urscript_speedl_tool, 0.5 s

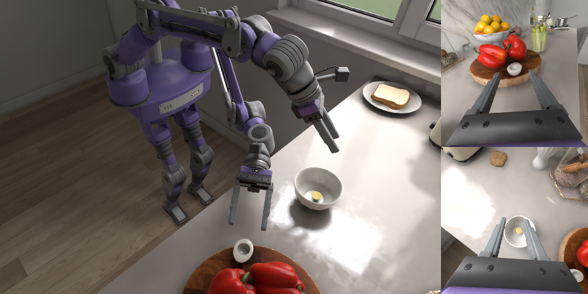R 260 513 541, 56 81 -16, -27 0 -96, 38. L 56 638 403, -20 19 -96, -98 0 21, 64. Camera 1620, -1 70 71, 100 1 0

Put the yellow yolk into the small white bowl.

speedl(in_tool([0.000, -0.001, -0.001, 0.00, 0.01, 0.00]), a=5) # right
rq_move(133) # right
speedl(in_tool([0.003, 0.000, -0.124, -0.01, -0.09, 0.00]), a=5) # left
rq_move(51) # left
